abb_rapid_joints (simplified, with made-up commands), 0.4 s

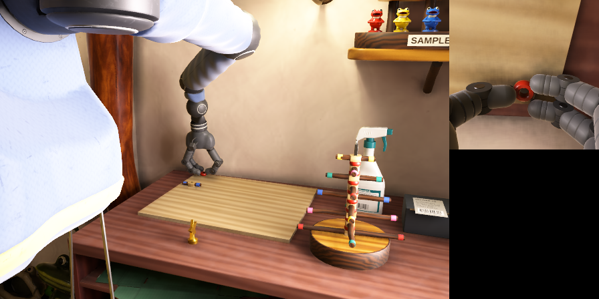R joints 85 -4 -115 49 -62 4 53, 970 125 24, 16 1 -99, -7 100 0, 13, tips 0 -20 159, 15 15 160, -15 15 160. Torso joints 773. Base. Camera -331 -591 524, 87 42 -27, 43 -90 0
MoveAbsJ [84.8,-3.9,-114.9,48.6,-62.0,4.3,52.8], v10, fine, tool0;
g_MoveTo 12.8;
Set_thumb [0.0,-20.0,158.6];
Set_index [15.2,15.2,159.7];
Set_middle [-15.2,15.3,160.1];
Set_torso [772.8];
Set_base [0.0,0.0,0.0];

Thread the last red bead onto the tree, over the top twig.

MoveAbsJ [88.3,2.1,-113.2,60.2,-63.4,1.5,56.8], v150, fine, tool0;
g_MoveTo 10.0;
Set_thumb [0.0,-18.9,158.1];
Set_index [15.2,14.1,159.1];
Set_middle [-15.2,13.5,159.3];
